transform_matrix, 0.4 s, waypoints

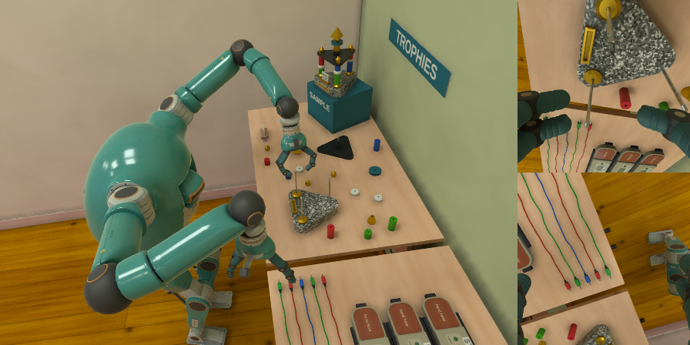R 432 -382 307, 0 1 -100, -99 14 0, 126, tips 0 -75 146, 12 74 147, -12 74 147. L 510 93 202, 12 -30 -95, 94 35 0, 53, tips 0 36 133, 12 -35 134, -12 -34 134. Base. Camera 560 -848 1056, -15 73 -66, 99 10 -11
right matrix: -0.141 -0.990 0.004 0.432 -0.990 0.141 0.009 -0.382 -0.009 -0.002 -1.000 0.307; gripper: 0.126; thumb: 0.000 -0.075 0.146; index: 0.012 0.074 0.147; middle: -0.012 0.074 0.147
left matrix: -0.329 0.937 0.116 0.510 0.886 0.349 -0.305 0.093 -0.326 0.003 -0.945 0.202; gripper: 0.053; thumb: 0.000 0.036 0.133; index: 0.012 -0.035 0.134; middle: -0.012 -0.034 0.134
base: 0.000 0.000 0.000

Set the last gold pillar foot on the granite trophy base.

right matrix: -0.141 -0.990 0.003 0.433 -0.990 0.141 0.008 -0.382 -0.008 -0.002 -1.000 0.307
left matrix: -0.226 0.973 0.055 0.490 0.947 0.232 -0.223 0.239 -0.230 0.002 -0.973 0.166; index: 0.012 -0.035 0.133
